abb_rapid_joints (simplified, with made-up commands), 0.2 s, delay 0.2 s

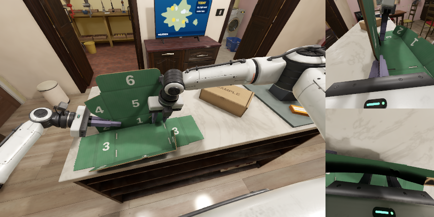R joints 94 34 -104 106 77 -66 76, 497 -89 904, 26 14 -96, 1 -99 -14, 42. L joints 40 36 -38 74 112 -75 -79, 520 100 910, 1 -91 -42, -100 0 0, 3. Torso joints 377. Base. Head -14 46. Camera 148 -20 1348, 68 -17 -72, -25 -97 0
T_ROB_R: MoveAbsJ [93.8,33.7,-103.9,105.7,77.0,-65.8,76.5], v10, fine, tool0;
T_ROB_R: g_MoveTo 41.7;
T_ROB_L: MoveAbsJ [40.2,36.0,-37.5,73.9,111.9,-74.7,-79.2], v10, fine, tool0;
T_ROB_L: g_MoveTo 2.7;
Set_torso [377.1];
Set_base [0.0,0.0,0.0];
Set_head [-14.2,45.8];

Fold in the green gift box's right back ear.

T_ROB_R: MoveAbsJ [99.4,36.3,-102.5,109.6,82.5,-68.0,74.9], v200, fine, tool0;
T_ROB_L: MoveAbsJ [40.3,36.2,-37.5,74.4,111.7,-74.7,-78.9], v10, fine, tool0;
T_ROB_L: g_MoveTo 0.0;
Set_torso [374.3];
Set_base [0.0,-0.1,0.0];
Set_head [-14.0,45.8];
